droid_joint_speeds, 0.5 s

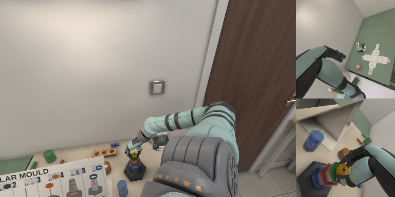R joints -28 72 -7 100 109 -37 -42, 261 -473 143, -1 -1 -100, 85 53 -2, 22, tips 11 22 104, 21 56 105, 5 58 105. L joints -27 93 66 110 134 -110 53, 304 469 598, 0 0 -100, -100 0 0, 81, tips 13 10 103, 18 -89 104, 3 -90 105. Torso joints 435. Base. Head -67 33. Camera 23 -81 787, 32 -77 -55, -92 -39 0

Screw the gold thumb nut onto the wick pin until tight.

[-0.12, -0.95, 0.51, 0.52, -2.19, -0.82, 2.89, 0.91, 0.002, 0.002, 0.001, 0.000, 0.000, 0.000, 0.000, 0.000, 0.000, 0.00, -0.01, 0.00, 0.00, 0.00, 0.00, 0.00, 0.00, 0.000, 0.000, 0.000, 0.000, 0.000, 0.000, 0.000, 0.000, 0.000, 0.001, 0.000, 0.000, 0.000, 0.00, 0.00]
